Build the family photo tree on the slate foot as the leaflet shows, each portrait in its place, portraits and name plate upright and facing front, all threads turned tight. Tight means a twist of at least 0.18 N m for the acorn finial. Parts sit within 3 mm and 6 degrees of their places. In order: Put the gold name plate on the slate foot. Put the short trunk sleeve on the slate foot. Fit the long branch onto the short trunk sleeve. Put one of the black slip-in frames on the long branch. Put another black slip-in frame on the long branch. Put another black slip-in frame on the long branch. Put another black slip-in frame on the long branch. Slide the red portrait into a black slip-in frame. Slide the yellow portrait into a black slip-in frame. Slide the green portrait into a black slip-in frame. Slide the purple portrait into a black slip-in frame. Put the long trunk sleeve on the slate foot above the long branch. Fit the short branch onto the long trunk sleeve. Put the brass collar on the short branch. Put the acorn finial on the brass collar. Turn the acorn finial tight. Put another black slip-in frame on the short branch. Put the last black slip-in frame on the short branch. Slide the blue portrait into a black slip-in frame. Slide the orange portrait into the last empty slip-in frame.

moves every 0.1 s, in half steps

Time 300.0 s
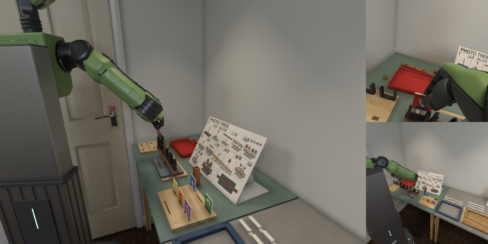C517 R459589532499596529598494521000t515541624i517553625m507544569r490538559e464541444

R500500500500500500500
hold
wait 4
R501500498
hold
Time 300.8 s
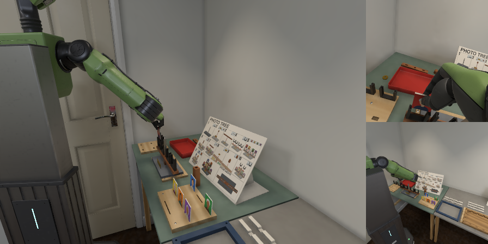C517 R459589532499596530598494521000t515541624i517553625m507544569r490538559e464540443

R501500498
hold
hold
R499504502500502500500
